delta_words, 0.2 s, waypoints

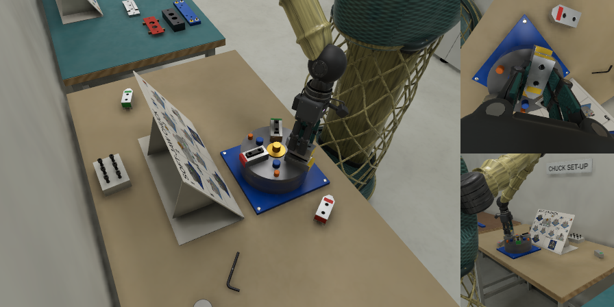R 199 679 619, -12 98 -17, -55 -21 -81, 34. Base. Camera 832, 1 76 65, 100 -1 0

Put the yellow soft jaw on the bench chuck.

R left 1 down 3 near 1 tipaway 0 close 34 B500500500
